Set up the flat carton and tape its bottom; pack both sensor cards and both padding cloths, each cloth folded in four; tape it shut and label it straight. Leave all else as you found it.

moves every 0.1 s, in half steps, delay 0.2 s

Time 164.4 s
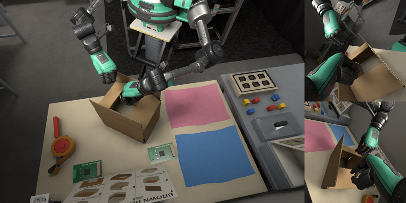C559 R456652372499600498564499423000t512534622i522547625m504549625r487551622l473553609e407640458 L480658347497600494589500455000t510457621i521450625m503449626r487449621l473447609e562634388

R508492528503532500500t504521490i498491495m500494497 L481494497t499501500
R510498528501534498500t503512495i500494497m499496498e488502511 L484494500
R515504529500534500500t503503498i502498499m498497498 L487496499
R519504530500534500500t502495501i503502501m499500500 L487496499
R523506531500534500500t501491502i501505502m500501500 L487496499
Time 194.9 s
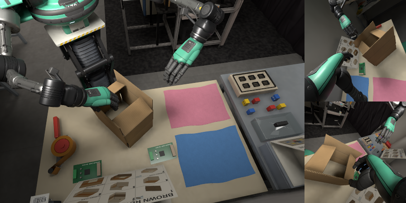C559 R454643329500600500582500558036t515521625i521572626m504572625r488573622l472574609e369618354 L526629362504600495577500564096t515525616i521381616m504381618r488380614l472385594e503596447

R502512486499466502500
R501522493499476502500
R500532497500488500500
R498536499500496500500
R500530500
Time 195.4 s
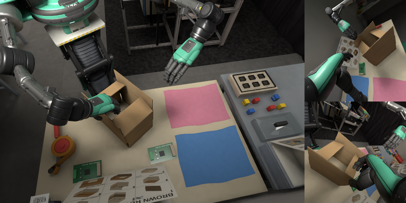C559 R455647324500600500562500578036t515521625i521572626m504572625r488573622l472574609e381611355 L526629362504600495577500564096t515525616i521381616m504381618r488380614l472385594e503596447

R499518502
hold
hold
hold
R500500500
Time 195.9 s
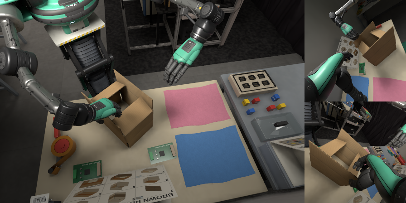C559 R455653324500600500561500580036t515521625i521572626m504572625r488573622l472574609e381613356 L526629362504600495577500564096t515525616i521381616m504381618r488380614l472385594e503596447

L497500497
L494498492494502500500
L486498483487506502500
L478496476482510503500
L469494465476512503500e503506505
L462492459469512505500e508508512
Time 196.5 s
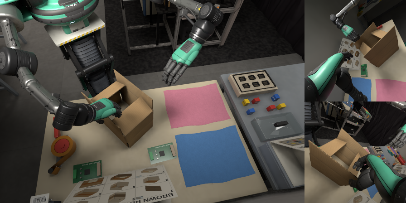C559 R455653324500600500561500580036t515521625i521572626m504572625r488573622l472574609e381613356 L524629360503599489579504562096t515525616i521381616m504381618r488380614l472385594e503597447

L453488454464514508500e507512514
L444486451460514510500e507518514
L438482449455514512500e506518518
L430480450453512515500e507520517
L424478453453508517500e507524519
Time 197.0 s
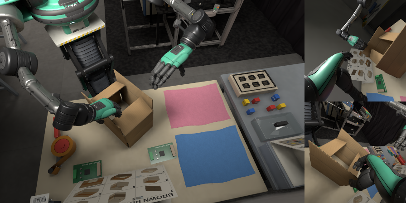C559 R455653324500600500561500580036t515521625i521572626m504572625r488573622l472574609e381613356 L512626347494592460584526547096t515525616i521382616m504381618r488380614l472385594e504599450

L423476457453502520500e507528522
L424478463456496526500e507528522
L430480468461490530500e506526524
L438486470465480534500e506528524
L455486469474470536500e503530524
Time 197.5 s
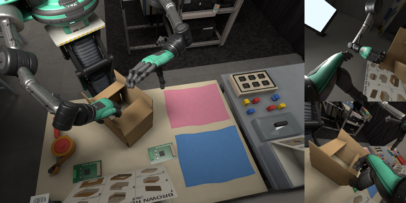C559 R455653324500600500561500580036t515521625i521572626m504572625r488573622l472574609e381613356 L492619335478567429577556529096t515525616i521382616m504381618r488380614l472385594e506605454

L477480469484460537500e503524518
L499474470493454536500e502518515
L515474473500450534500e501516511
L521478481508450533500
L522486490514452533500
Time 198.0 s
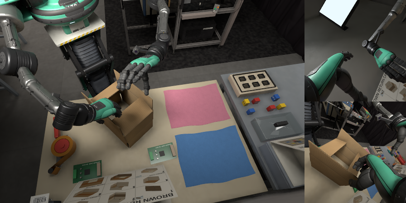C559 R455654324500600500561500580036t515521625i521572626m504572625r488573622l472574609e381613356 L485613327486549414545581539096t515525616i521382616m504381618r488380614l472385594e507610460

L523500501519454533500e496518507
L516516512526458531500e496516505
L509528523532462528500e498512506
L500538534536466526500e498512506
L493544544538470523500e499510507
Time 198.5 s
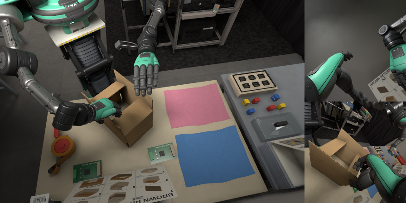C559 R455653324500600500561500580036t515521625i521572626m504572625r488573622l472574609e381613356 L491614327504563422500578563096t515525616i521382616m504381618r488380614l472385594e507614461

L484548552541474520500e499508504
L479550558544480517500e499508504
L475548563544484514500e499508504
L474542567542488513500e499506504
L472538569542490510500e500504503
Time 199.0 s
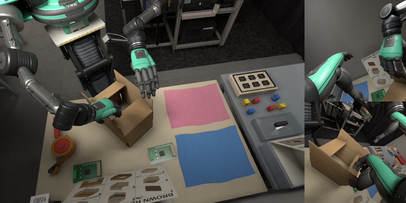C559 R455653324500600500561500580036t515521625i521572626m504572625r488573622l472574609e381613356 L488628341505587451472548583096t515525616i521382616m504381618r488380614l472385594e507617463

L471532567539494507500e499504502
L473526564534496506500e499504502
L476520558531498503500e500502503
L481516552527498502500e498502499
L485512542523500501500e498504499
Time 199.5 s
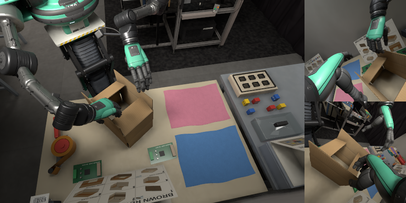C559 R455653324500600500561500580036t515521625i521572626m504572625r488573622l472574609e381613356 L481637359501598483463516592096t515525616i521382616m504381618r488380614l472385594e506619464

L488508532517500502500
L490506523513500501500
L495502515507500501500
hold
hold
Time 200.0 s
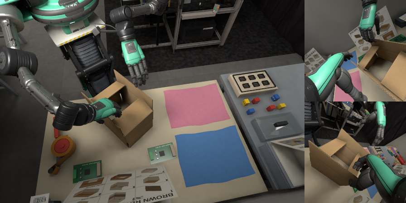C559 R455653324500600500561500580036t515521625i521572626m504572625r488573622l472574609e381613356 L477640369500600499463501593096t515525616i521382616m504381618r488380614l472385594e506619465

hold
hold
L491502489500492500500
L480504477501484498500
L468510467501476498500
L463516460500470500500
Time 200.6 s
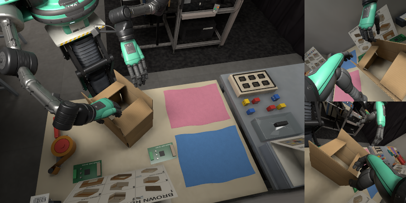C559 R455653324500600500561500580036t515521625i521572626m504572625r488573622l472574609e381613356 L476641368500600500460500592096t515525616i521382616m504381618r488380614l472385594e506619464

L462520462500466500500
L466524465498466499500
L474528475500466497500
L482530481500468500500
L486534485500480500500
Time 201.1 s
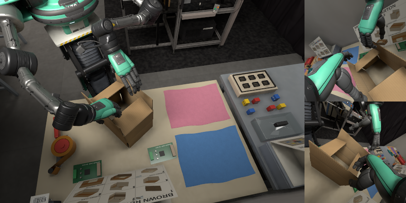C559 R455653324500600500561500580036t515521625i521572626m504572625r488573622l472574609e381613356 L467646359500600500436500577096t515525616i521382616m504381618r488380614l472385594e497622449

L489540491
L492548493
L495552496
L497554497
R500500500t500502500i500499500r500498500l500499500 L497554500e496514507
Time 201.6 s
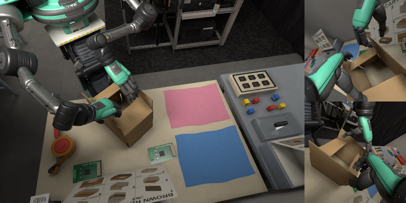C559 R455653324500600500561500580036t515521625i521572626m504572625r488573622l472574609e381613356 L464656356500600501427500569096t515525616i521382616m504381618r488380614l472385594e491626444

R500508500m500499500 L497552500
R502518501497500500500t500503500i500497500m500497500r500497500l500497500 L500550500
R502526501t500506499i500496500m500498500 L502550501
R500526500t500503500m500498500r500498500 L502550501
R500522500t500502500r500496500l500497500 L500546503
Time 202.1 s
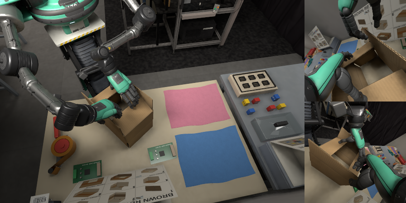C559 R455656324500600499561501580031t515524625i521570626m504570625r488571622l472572609e381614356 L464670355500600501427500569096t515525616i521382616m504381618r488380614l472385594e489630446

R500518500t500508498i499495498m500497499r500495500l500496500 L499540502m500501500
R500512500t500502500i500497500m500495500 L499532502
R500508500t500505499i500497500m500499500l500498500 L500524500
R501504498t500498501i500501501m500499501 L500514500
Rt500502500i500499500m500499500
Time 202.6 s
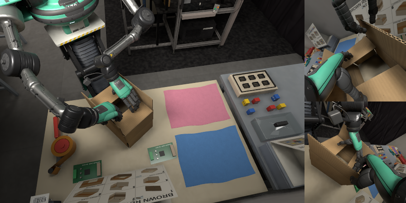C559 R455661324500600499561501580020t515530624i521565625m504566625r488565622l472568609e381615357 L464680356500600500427500569096t515525616i521382616m504381617r488380614l472385594e488634448

R500500500t501509498i500495499m500496499 Lm500500501
Rt500498501i500499500m500499500
Rt500496501i500501500
hold
Rt500502500i500498500m500497500r500497500l500497500
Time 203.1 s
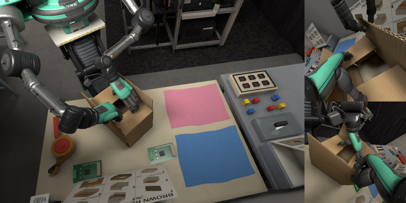C559 R455661324500600499561501580015t516533624i521562625m504564625r488565622l472568609e382616357 L464681356500600500427500569096t515525616i521382616m504381618r488380614l472385594e487634448

Rt500505500i500496500m500495500r500495500l500495500 Lt500501500
Ri500496500m500495500r500495500l500495500
Rt500505500i500495500m500495500r500495500l500495500
Rt500505500i500495500m500495500r500495500l500495500
Ri500495500m500495500r500495500l500495500
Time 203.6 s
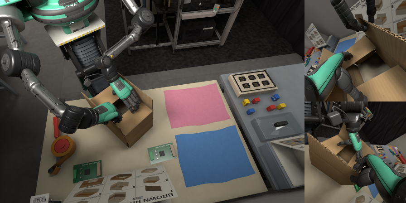C559 R455661324500600499561501580011t515534624i521560625m504560626r488560622l472563609e382616357 L464681356500600500427500569096t515525616i521382616m504381618r488380614l472385594e487634448

Rt499505500i500501500m500494500r500495500l500495500
Rt499505500m500497500r500495500l500495500
Rt500501499i500498499m500499499r500495500l500494500 Lt499500500
Rt501504498i500494499m500498498r500499499
Rt501509496i499492498m500496497r500497499
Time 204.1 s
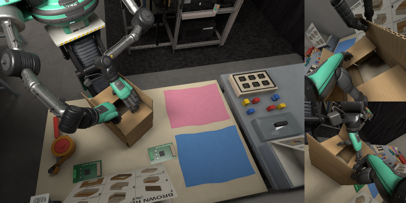C559 R455661325500600499561501580002t515540625i521559626m504555626r487553622l472555609e382616357 L464681356500600500427500569096t515525616i521382616m504381618r488380614l472385594e487634448

Rm500496498
Rm500497499r500498499 Lt500499499
Rr501497499
R503500500503502500500 Lm499500500
R504502501r501498499
R508504507 Lt502501500
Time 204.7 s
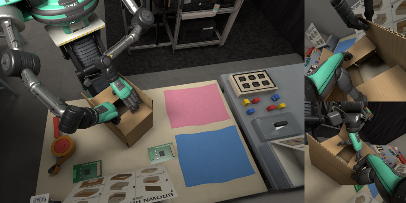C559 R455661325500600499561501580000t515540624i520555625m504554625r487552622l472551609e382616357 L464681356500600500427500569096t515524615i521382616m504381618r488380614l472385594e487634448

R509506508
R511506509 Lt503501500m500501500
R511506509 Lt502501500
R511506509 Lt501501500m500502500
R511506509
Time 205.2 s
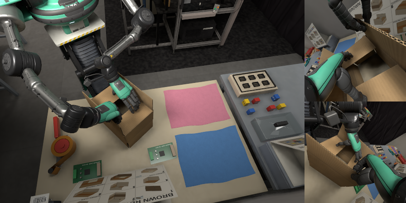C559 R457661326500600500561500579000t515540624i520555625m504554625r488552622l472551609e382616358 L464681356500600500427500569096t515525615i521382616m504380617r488380614l472385594e487634448

R512506510t500509497i500497499m500499500r500499499
R511508512 Lt501500500m501501501
R511508512
R511506509
R512508510r500499500l501499499 Lt501499501
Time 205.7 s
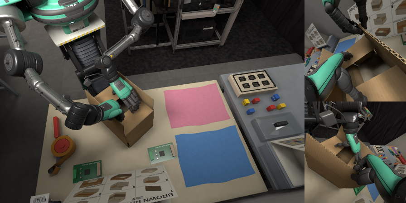C559 R459662328500600500561500579000t515539624i521554625m504554625r488552621l472552610e383617358 L464681356500600500427500569096t515526615i521382616m503381617r488380614l472385594e488634448

R512508510
R511508512l501498499
R512508510m500500499l501498500 Lm501501501
R512508510 Lt503499500
R512508510l501498499
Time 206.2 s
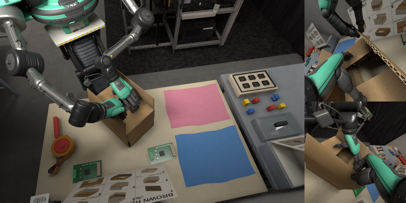C559 R461662330500600500561500579000t515539624i521554625m504553625r488552622l472553609e384617359 L464681356500600500427500569096t514525616i521382616m503381617r488380614l472385594e488634448

R511510512m500498499 Lm502501501
R511510512t500510497
R509510511
R509510508m500499500 Lm501501500
R508508507i500498500
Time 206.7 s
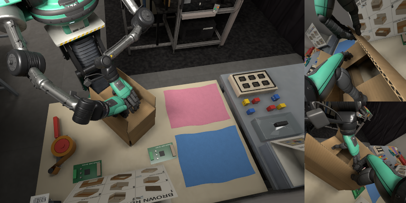C559 R463662332500600500561500579000t515539624i521554625m504553624r488552622l472553609e385618360 L464681356500600500427500569096t516525616i521382616m504381618r488380614l472385594e488634448

R506508505 Lm500501500
R506508505
hold
Lt501501500
Lt500501500
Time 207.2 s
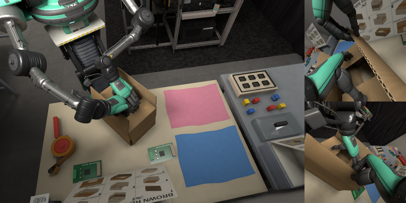C559 R464662333500600500561500579000t515538624i521553625m504553625r488552622l472553609e385618360 L464681356500600500427500569096t516524616i521382616m504381618r488380614l472385594e488634448

Rt500512496i500498499
R505510504t500514495i500497498m500498499
R505510507 L502500501m500499500
R508512509 L505500504
R509516511502500501500 L506500505
R512516510 L506500505
R511518509 L508500507
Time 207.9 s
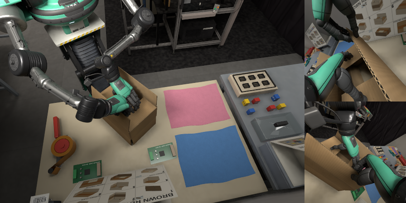C559 R465663334500600500561500579000t515539624i521554625m504553625r488552622l472553609e386618360 L464681356500600500427500569096t515525616i521382616m504381618r488380614l472385594e488634449

R509518508 L509502508
R508520509i500496499 L512502508
R508522509l502497499 L511502509m499501500
R508522509502500501500 L512502510t500499500e512494508
R508524509 L509502508t499499500
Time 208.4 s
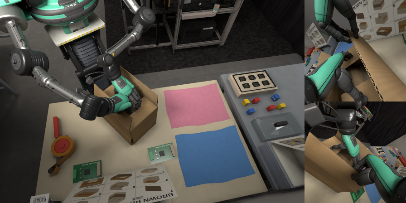C559 R467663336500600500561500580000t515539624i521554625m504553625r488553622l471554610e387618361 L466680358500600500427500569096t516525616i521382616m505380617r488380614l472385594e489634451

R508524509m500497499 L509502505m499502500
R506524508
R508524507 Lt498500500
R506524505 Lm499501501
L503502500t497500500
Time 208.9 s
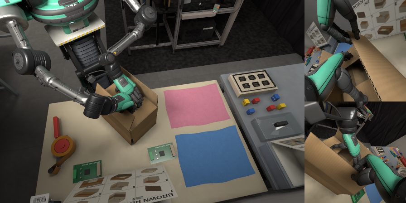C559 R468665338500600500560500580000t515539624i521555625m504553625r487553622l471556610e388618362 L467680360500600500427500569096t517525615i521382616m504381617r488380614l472385594e491634452

R502522501
Rl504493498
Rt502514495i499492497r500497499l502495499
R500520500
L504502498
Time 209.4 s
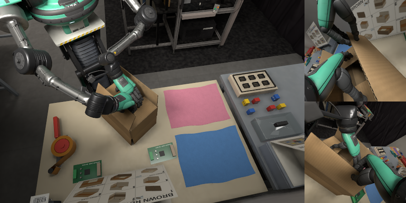C559 R469665339499600499560501580000t515539624i521555625m503553625r487553622l471557611e389618362 L467680360500600500427500569096t515525615i521382616m504381617r488380614l472385594e491634452

L504492501t499499501
R500518500 L506482502m500501501
R500516500502500501500 L506468505
L505460507t501500500
L501454511
L497454513m500499499
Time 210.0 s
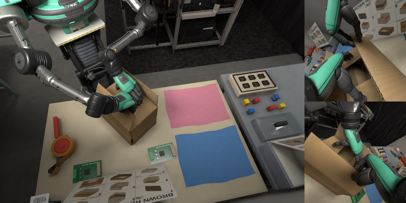C559 R469665339499600499560501580000t515539623i521555625m504553625r487553622l471557611e389619362 L468675361500600500427500569096t514524616i521382616m504382618r488380614l472385594e492633453

L491454513
L487454515
L484454518
L483458520e507486495
L483464520e507486495
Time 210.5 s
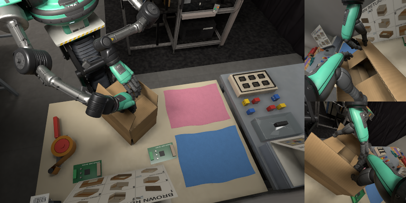C559 R469665339499600499560501580000t515539623i521555625m504553625r487553622l471557611e389618362 L466663365500600500427500569096t515524616i521382616m504381617r488380614l472385594e495630453

Rt500511497i500495498m501498499l501496499 L483470520t500501499r500500499l500499499
R502516501503502500500t500504499i500498499m500499499r500499500l500499500 L484476521502508501500
R502516501504504498500t500499500i500501500m500501500r500501500l500501500 L486480522502516501500t500502499i500499499m500499499r500499499l500498498
R502516504505504497500t500499500i500501500r500501500l500501500 L487484524500522500500
R503514505505504497500 L486486525500526500500t500502499i500498499m500498499r500498499
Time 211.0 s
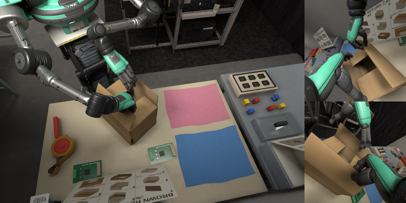C559 R469665339499600499560501580001t515538624i521556625m504554625r487553622l471557611e389618362 L461655371500600500430500571096t515525615i521382616m504381617r488380613l472385594e496628453

R506512508505504497500t500501500i500501500m500501500r500501500l501501500 L486490525502528501500t500501499r500499499
R508510509505504497500t500499500i500502500m500503500r500503500l501502499 L490490523502528501500t500501499i500498499r500498499l499498498
R508510509507504495500t500492500i500509500m500511500r501508499l502509499 L493494520502526501500t500501499i500499499m500499499r500499499
R506510508507504495500t500496500i500504500m500505500r500507500l501506499 L496498517500526500500t500502499i500499499m500499499r500499499l499497497
R505508507504504495500t501492500i500506500m500508500r500509500l501509499 L498500514500528500500
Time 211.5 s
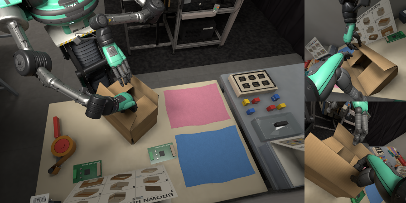C559 R470666340502600503562496578008t515534624i521558625m504556625r487556622l472560611e388620363 L458652378500600500449500586096t515527614i521379615m504379616r488378612l472384593e500627459

R503506505504502495500t500497500i500502500m500503500l500503499 L499500513500528500500t500502499i500499499m500498499r500499499
R503508505504502495500t500492500i500507500m500509500r500509500l500507499 L499500513502526501500r500499499
R503508505505504497500t500498500i500502500m500503500r500503500l499501500 L499500510502526501500t500501499i500498499m500498499r500498499l500498498
R505508504505504497500t500494500i500507500m500507500r500506500l500505500 L500500506499526502500i500499499
R503508503504502495500t500498500i500503500m500503500r500502500l500502500 L500500503499528502500t500501499i500498499m500499499r500498499l499497497e512486523
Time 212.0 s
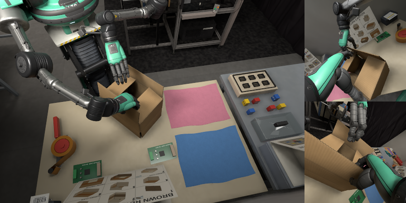C559 R472669342506600507564491576028t515525624i521568625m504568625r487569622l473571609e387623363 L457652381501600501471499596096t515530613i521378613m504377615r488377611l471382591e504625467

R502508501504502495500t500495500i500506500m500506500r500506500l500505500 L502500501500528500500i500499499r500499499
R501506498504504495500t500498500i500502500m500502500r500503500l500502500 L502498501500526500500t500501499i500499499m500499499r500499499
R500508500505504497500t500497500i500503500m500503500r500503500l500503500 L500500500500526500500
R500508500505502497500 L500500500502528501500t500501499i500499499m500499499r500499499l500499499
R500508500505502497500 L500500500502528501500r500499499
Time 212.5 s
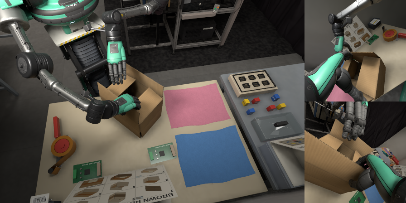C559 R473671342510599511566485573038t515520624i521573625m504574625r487574622l473576609e387624364 L457652382501600500495500600096t515531611i521376612m504375613r487375610l471379588e507623472

R502508501504502495500 L500500500499526502500t500501499i500498499m500498499r500498498l500499499
R502508501504502495500 L501500498499526502500t500501499m500499499r500499499
R503508503504502495500 L501502496500526500500t500502498i500498498m500498498r500499499l500499499
R502508504504500495500 L502502491500528500500i500499499
R503508505504500495500 L502504489500528500500i500499499r500498499l500499498
